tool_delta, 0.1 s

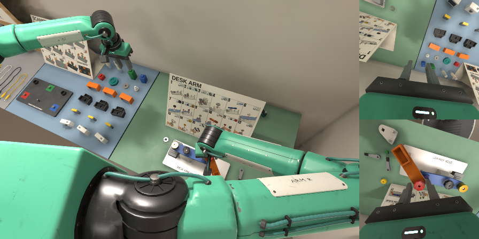R 33 808 206, 0 100 -1, -100 0 1, 39. L -310 647 572, 0 100 0, -95 0 30, 37. Base. Camera 968, -10 90 42, 99 11 0

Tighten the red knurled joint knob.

R500500500500500500500 L500500500 B500500500
